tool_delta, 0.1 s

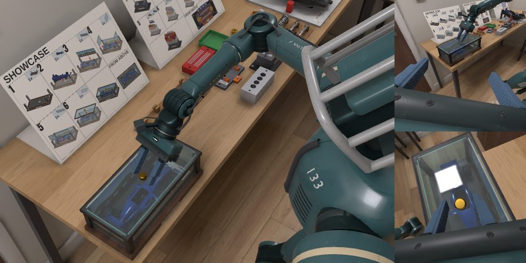R -144 988 706, -45 75 -48, -73 1 68, 44. L -6 828 228, -26 26 93, 94 30 18, 110. Base. Camera 1109, -1 76 65, 100 1 0

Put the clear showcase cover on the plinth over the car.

R511500487
